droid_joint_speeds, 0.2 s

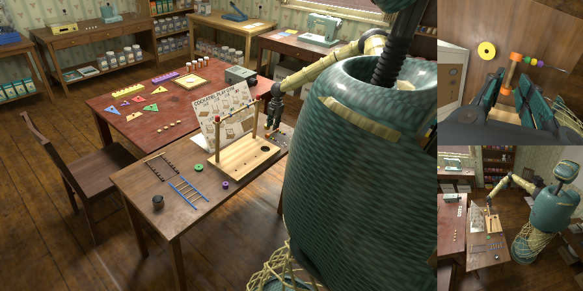R joints 102 67 40 94 -88 -50 -65, 652 -569 74, 1 0 -100, -100 0 -1, 30. Torso joints 803. Base. Camera -87 604 977, 56 -55 -62, -70 -72 0

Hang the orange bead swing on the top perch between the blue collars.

[-0.04, -0.02, -0.01, -0.03, 0.00, 0.05, 0.00, 0.73, -0.001, 0.000, 0.000, 0.00]
